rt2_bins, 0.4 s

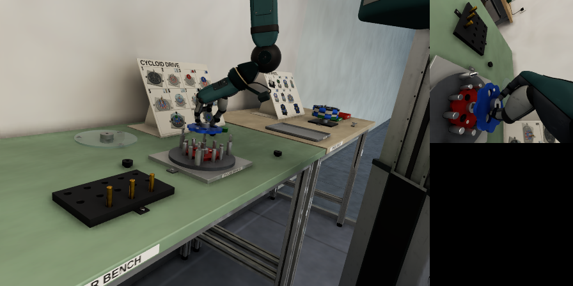R 473 -160 124, 9 -42 -90, 99 15 3, 13, tips 16 26 125, 16 63 126, 7 45 62. Base. Camera 559 652 297, -14 -95 -27, -99 11 12

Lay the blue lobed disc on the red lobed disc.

0 128 127 108 128 126 126 255 128 128 128 128 128 128 128 128 128 128 128 128
